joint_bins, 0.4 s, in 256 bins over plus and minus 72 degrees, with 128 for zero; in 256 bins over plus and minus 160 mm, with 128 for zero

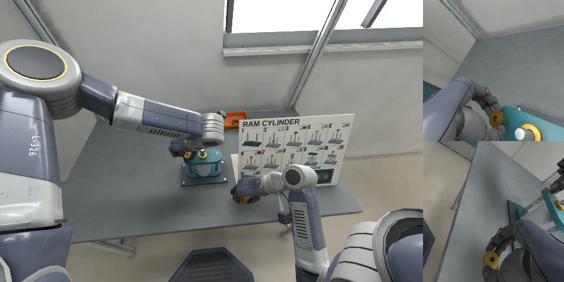R joints -40 -9 48 121 44 -100 -64, 315 -144 52, 0 0 -100, 33 94 0, 20, tips 15 29 124, 24 64 125, 6 64 125, -10 43 56, -22 42 51. L joints 1 108 -119 93 83 -89 141, 464 52 155, 0 0 -100, -62 -79 0, 20, tips 16 -29 124, 24 -64 125, 6 -64 125, -10 -40 61, -21 -39 55. Torso joints 591. Base. Head -5 50. Camera 109 -8 648, 64 -5 -77, -9 -100 0

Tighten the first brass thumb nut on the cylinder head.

128 128 128 128 128 129 128 14 128 128 128 128 128 128 128 128 128 128 128 128 128 128 128 162 127 135 157 86 170 66 12 128 126 127 128 129 127 128 129 128 128 127 126 128 127 126 129 128 128 128 128 128
